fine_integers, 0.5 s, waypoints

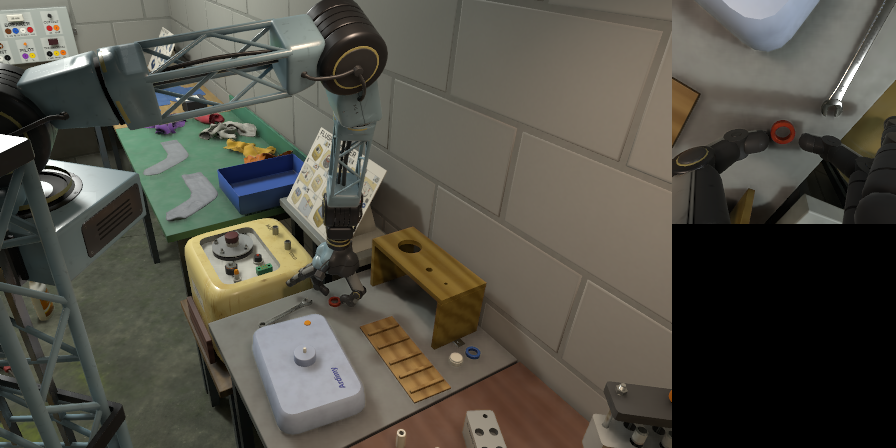R 549 -410 21, 2 5 -100, 31 95 6, 35, tips 0 -30 158, 30 125 157, 0 28 160, -30 125 157. Camera -456 -644 878, 83 19 -52, 23 -97 0
54883,-40982,2091,4906,30928,887,3543,0,-3034,15790,3034,12476,15680,0,2839,16018,-3034,12466,15707

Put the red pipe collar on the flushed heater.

54896,-41041,691,4852,30985,941,3579,0,-3065,15799,3034,12503,15673,0,2831,16015,-3034,12454,15717
